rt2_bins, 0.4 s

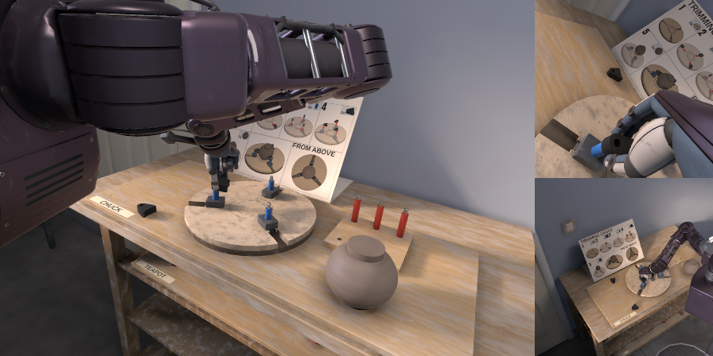R 450 -92 935, 2 -4 -100, 100 9 2, 21, tips 12 19 105, 20 50 106, 5 56 105, -8 36 47, -18 35 43. Base. Camera -180 -327 1239, 90 18 -40, 21 -98 5

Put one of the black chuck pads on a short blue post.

0 128 128 124 139 130 128 236 128 128 128 128 128 128 128 128 128 128 128 128 128 128 128 128 128 128
